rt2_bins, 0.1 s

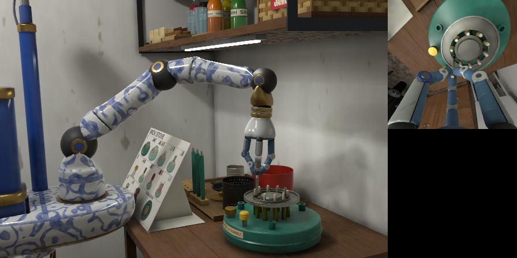R 508 -318 204, -11 -3 -99, 49 -87 -3, 3, tips 0 -9 146, 8 5 146, -8 5 146. Base. Camera -107 -1376 500, 37 92 -14, 93 -38 -3

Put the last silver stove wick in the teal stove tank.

0 128 128 124 128 127 128 255 128 128 128 128 128 128 128 128 128 128 128 128
